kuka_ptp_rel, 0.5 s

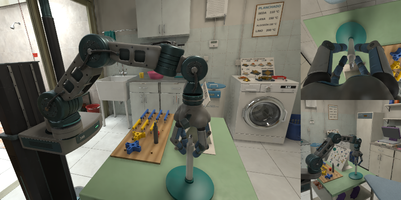R joints 36 -38 40 69 -1 71 -123, 673 -77 162, 0 0 -100, -59 81 0, 37, tips 0 -28 157, 27 0 157, 0 28 157, -27 0 157. Torso joints 593. Base. Camera 676 -520 471, -28 91 -30, 96 28 -5

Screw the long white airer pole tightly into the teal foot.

PTP_REL {A1 2.56, A2 -3.26, A3 1.80, A4 -3.32, A5 -0.05, A6 1.90, A7 -30.93}
GRIP(17.8)
SET_thumb({thumb_x 0.0, thumb_y 6.4, thumb_z -0.8})
SET_index({index_x -7.8, index_y 0.0, index_z -0.8})
SET_middle({middle_x 0.0, middle_y -8.1, middle_z -1.8})
SET_ring({ring_x 7.6, ring_y 0.0, ring_z -0.9})
